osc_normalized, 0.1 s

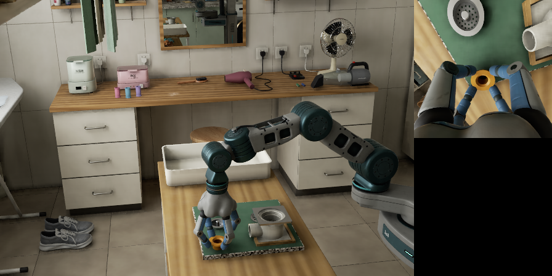R 679 -105 864, 0 0 -100, -26 97 0, 46, tips 0 -32 157, 32 0 158, 0 33 157, -33 0 157. Base. Camera 1031 1135 1675, -24 -90 -36, -96 26 -3

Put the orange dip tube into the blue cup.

[0.000, 0.000, 0.000, 0.000, 0.000, 0.000, 0.62, 0.000, 0.000, 0.000, 0.006, 0.000, 0.002, 0.000, 0.000, 0.000, 0.000, 0.000, 0.000, 0.000, 0.000, 0.000]
